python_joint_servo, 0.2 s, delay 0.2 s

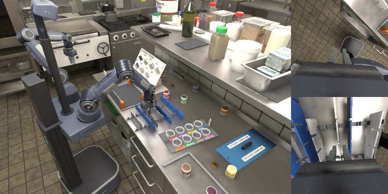R joints 39 32 17 106 -42 42 111, 410 -379 50, 0 0 -100, -97 25 0, 21. L joints -19 -18 -39 116 -31 74 6, 259 399 250, 0 0 -100, 30 -96 0, 18. Torso joints 580. Base. Camera -381 -1156 1009, 57 58 -59, 71 -70 0
right.servo_j([0.674, 0.551, 0.297, 1.853, -0.735, 0.739, 1.946])
right.gripper.move(0.021)
left.servo_j([-0.339, -0.307, -0.677, 2.022, -0.541, 1.283, 0.111])
left.gripper.move(0.018)
torso.move(0.580)
base.move(0.000, 0.000, 0.000)

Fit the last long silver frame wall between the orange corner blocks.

right.servo_j([0.674, 0.552, 0.298, 1.851, -0.734, 0.741, 1.944])
right.gripper.move(0.000)
